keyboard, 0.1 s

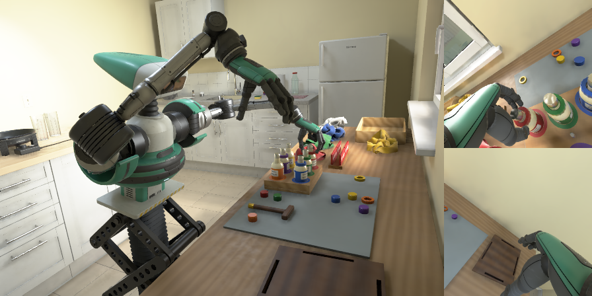R 85 129 694, -1 100 1, 88 1 -47, 96, tips 15 -12 123, 21 106 124, 4 106 125, -13 107 122, -28 104 102. L 340 383 1227, 1 100 -1, -95 1 31, 40, tips 15 -17 124, 24 -71 125, 6 -72 125, -10 -43 56, -22 -42 51. Base. Camera 509, -2 27 96, 100 8 0

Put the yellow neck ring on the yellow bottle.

L> r6 s1 z8 thumb 0 -1 0 ring 0 0 2 little 0 1 2
